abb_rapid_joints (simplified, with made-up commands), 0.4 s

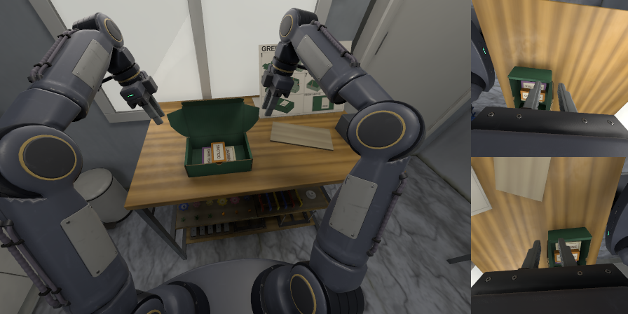R joints -2 32 21 48 -19 103 -73, 536 -184 166, 1 21 -98, -100 2 0, 32. L joints -18 33 -12 47 2 102 -81, 538 164 167, -1 -26 -96, 100 2 -1, 30. Torso joints 273. Base. Camera 51 -11 486, 66 -9 -74, -14 -99 0
T_ROB_R: MoveAbsJ [-1.9,32.2,20.7,47.5,-19.3,103.5,-73.2], v10, fine, tool0;
T_ROB_R: g_MoveTo 31.6;
T_ROB_L: MoveAbsJ [-17.8,32.7,-11.9,46.6,1.7,102.1,-80.8], v10, fine, tool0;
T_ROB_L: g_MoveTo 30.0;
Set_torso [273.2];
Set_base [0.0,0.0,0.0];

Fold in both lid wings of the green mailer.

T_ROB_R: MoveAbsJ [-1.8,32.2,20.7,47.6,-19.2,103.4,-73.2], v10, fine, tool0;
T_ROB_L: MoveAbsJ [-18.7,34.8,-12.1,43.8,-0.8,103.5,-82.7], v30, fine, tool0;
